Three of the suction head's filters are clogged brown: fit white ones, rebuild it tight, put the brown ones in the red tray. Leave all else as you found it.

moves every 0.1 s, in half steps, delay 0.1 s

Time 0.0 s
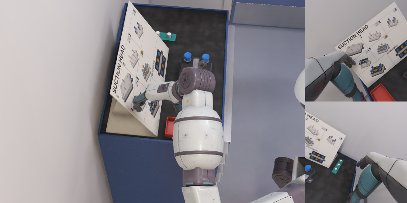C557 R546819589500600499403500525119t521486652i530630654m506630655e679799607 L500841458500600500597500475119t522514652i530370654m506370654e535826343

hold
B498502502
B494508507
B487515514
B481523521
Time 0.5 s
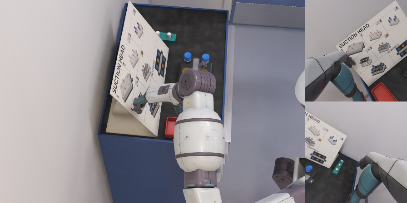C557 R544820585500600499403500523119t521486652i530630654m506630655e677799604 L501842452500600499597500477119t522514652i530370654m506370654e538826338

B476528526
B473532529
B472533530
B473532530
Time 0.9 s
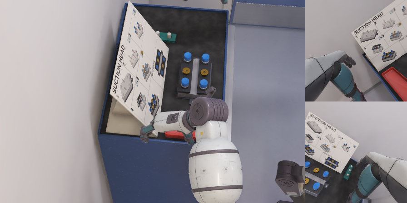C557 R542819558500600500401500515119t521486652i530630654m506630655e672799588 L509841422500600500599500485119t522514652i530370654m506370654e555826312

B475529528
B478525524
B484519517
B490512510
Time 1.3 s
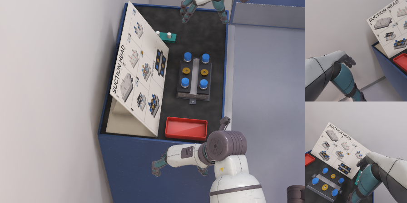C557 R541818535500600500400500508119t521486652i530630654m506630655e668799575 L518841397500600501600500492119t522514652i530370654m506370654e571826291

hold
hold
hold
hold
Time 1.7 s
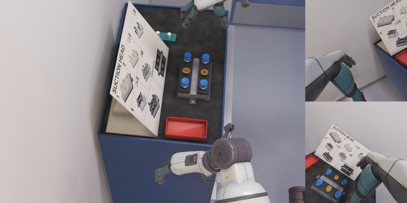C557 R540819534500600499400500508119t521486652i530630654m506630655e668799574 L518841397500600500600500492119t522514652i530370654m506370654e573826290

hold
hold
hold
R499502502i501500500m501500500
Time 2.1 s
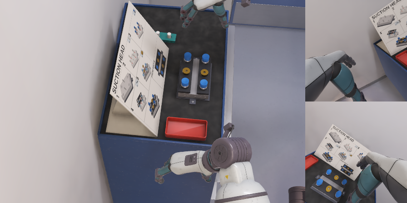C557 R541819533500600500400500508119t521486652i530630654m506630655e668799574 L518841396500600500600500492119t522514652i530370654m506370654e573826289

Ri503500500m502500500
Rm503500500
Ri503501500
hold
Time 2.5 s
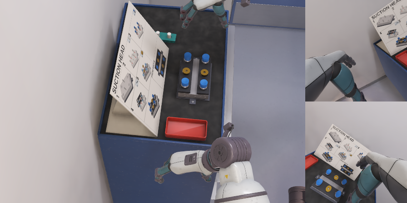C557 R541819534500600499400500508119t521486652i533630654m509630655e668799574 L518841396500600500600500492119t522514652i530370654m506370654e573826289

hold
hold
R501520496i500497501m500499500
R503542491t500504501i500493501m500496500
R505562488501502502500t500507501i500490501m500492500
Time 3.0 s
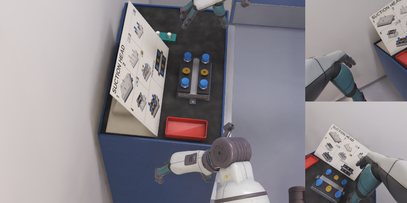C557 R541822533500600500400500508119t521486652i534629654m509630654e668801575 L518841396500600500600500492119t522514652i530370654m506370654e573826289

R504572486t500510501i500490500m500490500
R506580486501502502500t500510501i500490500m500489500
R506580486501502502500t500511500i500490500m500489500
R507580488501504502500t500511500i500490500m500489500
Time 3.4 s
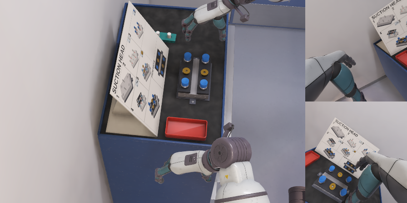C557 R542837530499600500400499509098t522498653i534615655m509618654e669809579 L518841396500600500600500492119t522514652i530370654m506370654e573826289

R505576490t500510500i500489500m500489500
R502564493501502502500t500510500i500489500m500489500
R501546496t500511500i500489500m500489500
R500524500t500510500i500489500m500489500
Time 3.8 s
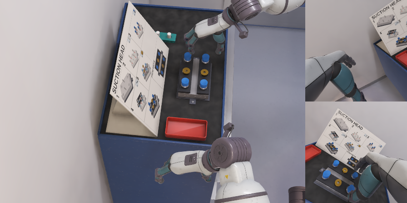C557 R542851528498600501401497511071t522511653i534601655m509604655e670816582 L518841396500600500600500492119t522514652i530370654m506370654e573826289

R500508500t500509500i500489500m500489500
Rt500509500i500489500m500489500
Rt500509500i500494500m500489500
Rt500510500i500494500m500495500
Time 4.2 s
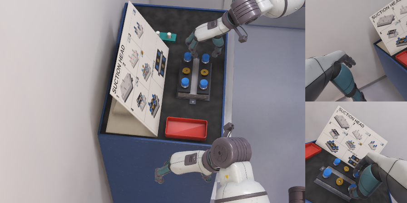C557 R542853528497600501401497511046t522522653i534588655m509590655e670816582 L518841396500600500600500492119t522514652i530370654m506370654e573826289

Rt500509500i500496500m500495500
Rt500503499i500495499m500497499
Rt501516496i499490498m500489497
Rt500501500i500499500m500499500
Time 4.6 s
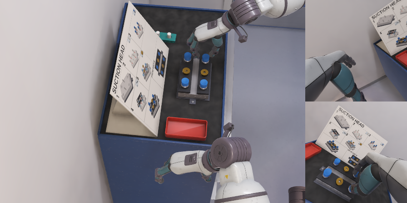C557 R542853529497600501401497511031t522531653i534582654m509583654e670816582 L518841396500600500600500492119t522514652i530370654m506370654e573826289

R501500502t500507499i500498500m500498500
Rt499495502i500505501m500504502
hold
hold
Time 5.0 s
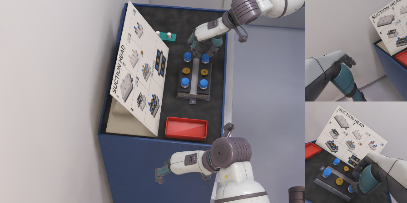C557 R543853529497600501401497511024t522536653i533581654m509581654e670817582 L518841396500600500600500492119t522514652i530370654m506370654e573826289

hold
R498512486
R494524475
R494536473
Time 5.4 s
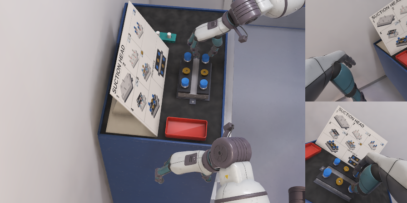C557 R542855527498600501401498511028t521534653i533582655m509582655e669815582 L518841396500600500600500492119t522514652i530370654m506370654e573826289

R496544480
R499546490498500501500
R499538498 L501500502
R501522502
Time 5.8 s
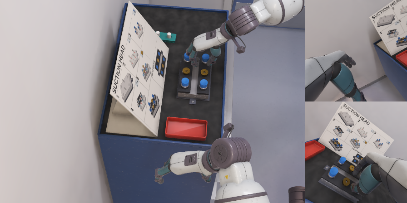C557 R541864523498600500401498511028t521534653i533582655m509582655e667817582 L518841396500600500600500492119t522514652i530370654m506370654e573826289

R500508500
hold
hold
hold
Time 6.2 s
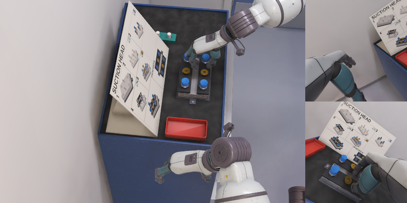C557 R542865524497600500401497511028t521534653i533582655m509582655e667818582 L518841396500600500600500492119t522514652i530370654m506370654e573826289

R501504502
R500508500
R500510500
R500510500
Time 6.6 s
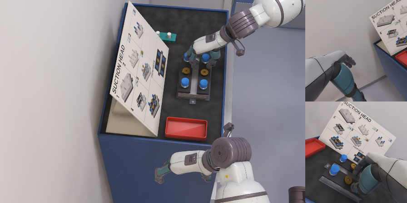C557 R542867524497600500401497511028t521534653i533582655m509582655e667818583 L518841396500600500600500492119t522514652i530370654m506370654e573826289

R500510500
R500510500
R500508500
R500508500
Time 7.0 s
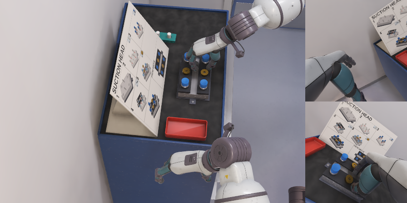C557 R542869524497600500401497511028t521534653i533582655m509582655e667819583 L518841396500600500600500492119t522514652i530370654m506370654e573826289

R500510500
R500500500
hold
hold
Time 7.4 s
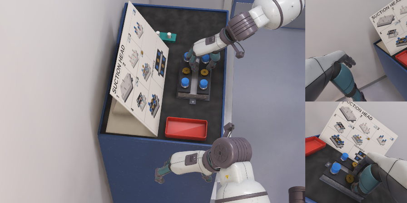C557 R542869524498600500401498511028t521534653i533582655m509582655e667819583 L518841396500600500600500492119t522514652i530370654m506370654e573826289

hold
hold
hold
R497498503t500499500
R499496504
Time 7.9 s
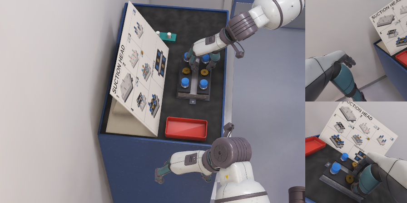C557 R541869524497600500401497511028t521534653i533582655m509582655e667819583 L518841396500600500600500492119t522514652i530370654m506370654e573826289

R523496499
R546498486
R533498450
R503498420
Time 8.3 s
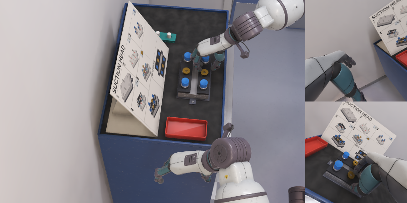C557 R547868521496600500401496512033t521533653i533591656m509582655e670823584 L518841397500600500600500492119t522514652i530370654m506370654e573826289

R470500428i501490499
R453502470i500491499
R469502541i500498500m501494498
R500502588m501499499
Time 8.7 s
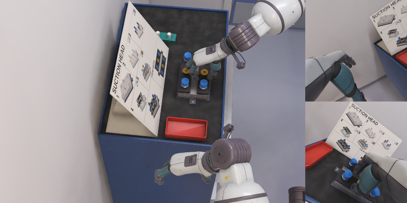C557 R540868514498600501401498511030t524531654i534581655m509583655e663809579 L518841395500600500600500493119t522514652i530370654m506370654e573826289

R535502573i500502500
R547504523t493509498m500501500
R530500453t499503499
R500498412t500501500
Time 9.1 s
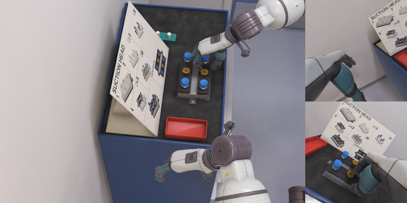C557 R547868522496600499401497512032t520534653i533591656m509583654e670823584 L518841397500600500600500492119t522514652i530370654m506370654e573826290

R468500424i500491498
R454500472i500491498
R470502545i500498500m500495499
R499504588m500499500
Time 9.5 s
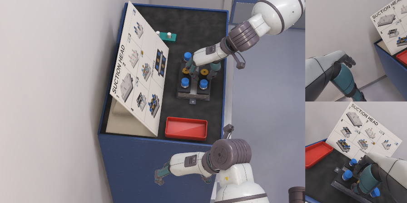C557 R540868514498600501401498511030t525532654i534581654m509583654e663809579 L518841395500600500600500493119t522514652i530370654m506370654e573826289

R532502572i500502500
R547502523t493508498i500501500
R532500453t499503499
R500498412t500501500
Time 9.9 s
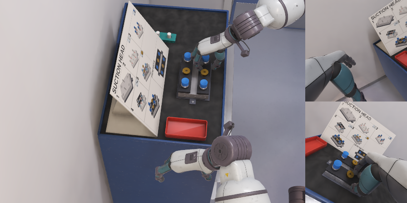C557 R547868522496600499401497512032t521534653i533590656m509583654e670822584 L518841397500600500600500492119t522514652i530370654m506370654e573826290

R470500423i500491499
R454500472i500492498
R469500543i500498500m500495499
R499502588i500501500m500499500
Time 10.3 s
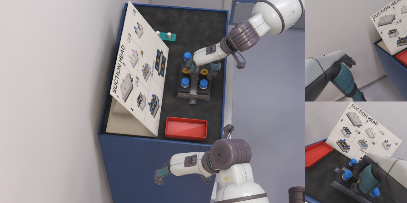C557 R540868514498600501401498511030t525532654i534581654m509583655e663808579 L518841395500600500600500493119t522514652i530370654m506370654e573826289

R532504572e548606542
R547504523t493508498
R532500453
R500496412t500501500
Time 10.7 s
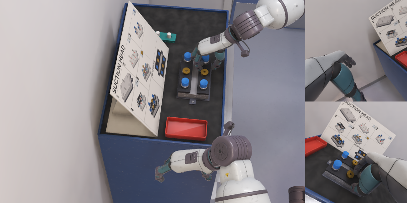C557 R547868522496600499401497512032t521534653i533591656m509583655e670823584 L518841397500600500600500492119t522514652i530370654m506370654e573826290

R468498424i500491499
R454500472i500491499
R470502545t500499500i500498500m500495499
R499504588m500499500
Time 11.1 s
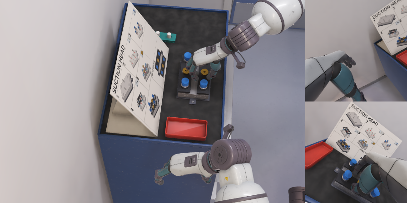C557 R540868514498600501401498511029t525532654i534581655m509583655e663809579 L518841395500600500600500493119t522514652i530370654m506370654e573826289

R534504571i500502500
R549502523t493509499
R532498453t499503500
R500496412t500501500
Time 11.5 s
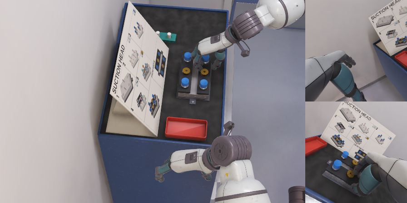C557 R547868522496600499401497512033t521533653i533591656m509582655e670822584 L518841397500600500600500492119t522514652i530370654m506370654e573826290

R468500424i500491499
R453502470i499491499
R469502543i500498500m500495498
R496502589m500499499
